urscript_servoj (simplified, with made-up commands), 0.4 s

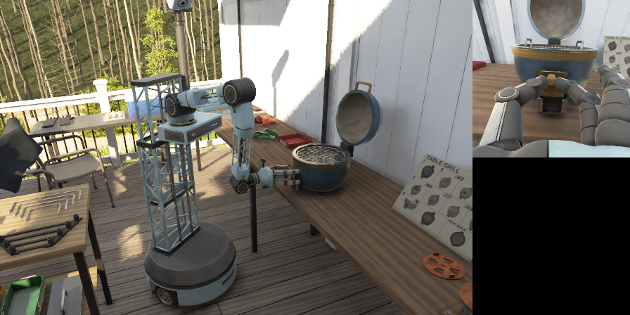R joints 16 70 0 118 -70 -97 82, 664 90 137, 60 80 6, 80 -60 -1, 10, tips 0 -18 175, 30 94 177, 0 16 177, -30 94 176. Torso joints 616. Base. Camera 1297 -1422 894, -49 78 -38, 86 51 -5
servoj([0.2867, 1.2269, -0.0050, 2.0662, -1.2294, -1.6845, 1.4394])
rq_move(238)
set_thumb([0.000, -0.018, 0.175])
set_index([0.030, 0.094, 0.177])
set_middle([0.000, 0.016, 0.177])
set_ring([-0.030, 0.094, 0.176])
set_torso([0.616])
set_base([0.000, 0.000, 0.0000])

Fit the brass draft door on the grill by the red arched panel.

servoj([0.2824, 1.2322, -0.0007, 2.0527, -1.2215, -1.6771, 1.4459])
rq_move(255)
set_thumb([0.000, -0.009, 0.172])
set_index([0.030, 0.093, 0.177])
set_middle([0.000, 0.001, 0.171])
set_ring([-0.030, 0.094, 0.177])
